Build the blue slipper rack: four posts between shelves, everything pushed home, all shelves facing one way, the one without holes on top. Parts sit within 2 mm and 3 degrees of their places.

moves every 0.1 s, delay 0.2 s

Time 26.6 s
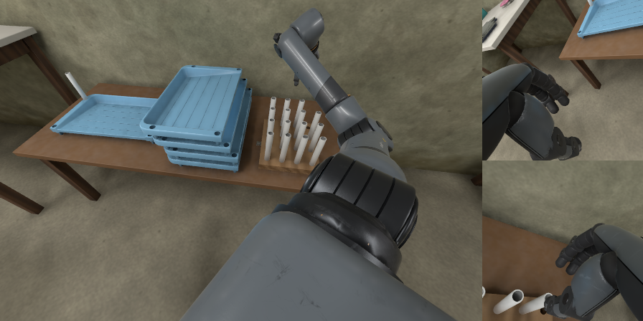C548 R556587435500600500555500584042t517518624i526576624m506576624r487540567e571576336 L350571291500600500565500424045t517484623i526422624m506422624r485421621e385554189 E450550

hold
hold
hold
hold
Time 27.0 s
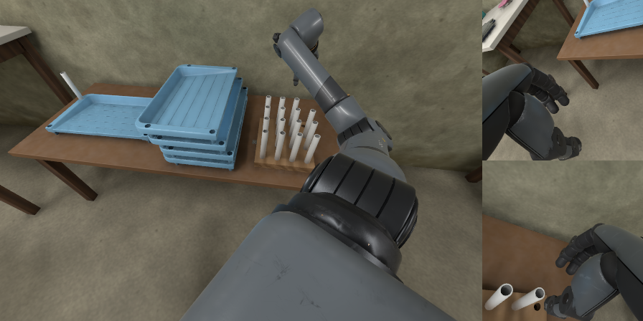C548 R556587435500600500555500584042t517518624i526576624m506576624r487540567e571576336 L350572291500600500565500424045t517484623i526422624m506422624r485421621e386554188 E450550

hold
hold
hold
hold
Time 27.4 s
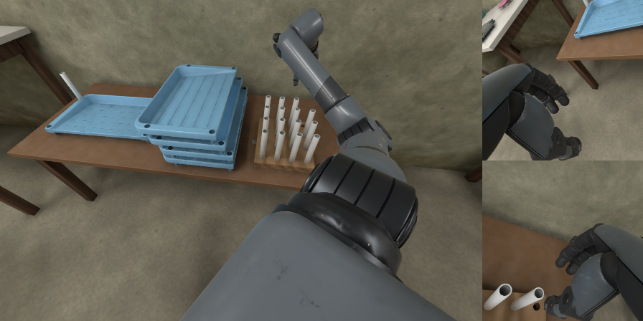C548 R556587435500600500555500584042t517518624i526576624m506576624r487540567e571576336 L350572291500600500565500424045t517484623i526422624m506422624r485421621e386554189 E450550

hold
R507499494500501500500
R513500489500502500500
R512513490
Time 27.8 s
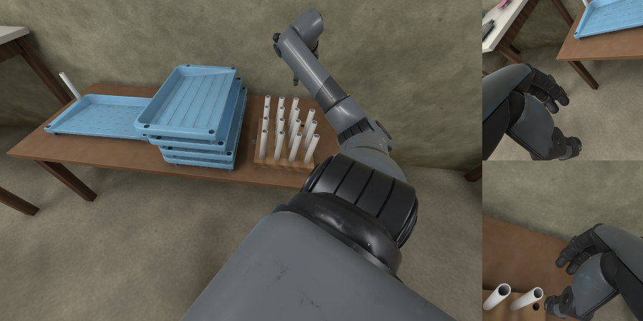C548 R557587434500600500555500583042t517518624i526576624m506576624r487540567e572576335 L350572291500600500565500424045t517484623i526422624m506422624r485421621e386554188 E450550

R506527495
R502531498
R500524500
R499512500
